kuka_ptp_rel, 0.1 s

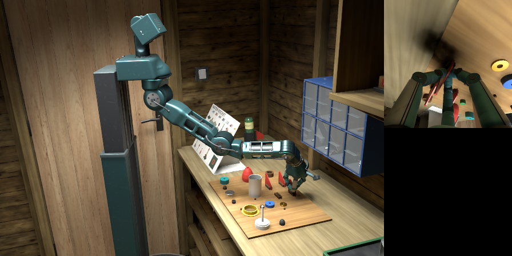R joints 14 49 46 35 -69 147, 657 -49 842, -8 27 -96, -94 -33 -2, 1, tips 0 -11 153, 7 4 152, -7 4 152. Torso joints 636. Base. Camera 343 -1478 1627, -8 94 -32, 100 7 -5

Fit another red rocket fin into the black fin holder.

PTP_REL {A1 0.00, A2 -0.06, A3 0.83, A4 -0.17, A5 -0.63, A6 0.47}
GRIP(17.0)
SET_thumb({thumb_x 0.0, thumb_y 3.1, thumb_z -2.3})
SET_index({index_x -2.7, index_y -1.7, index_z -2.5})
SET_middle({middle_x 2.8, middle_y -1.2, middle_z -2.6})
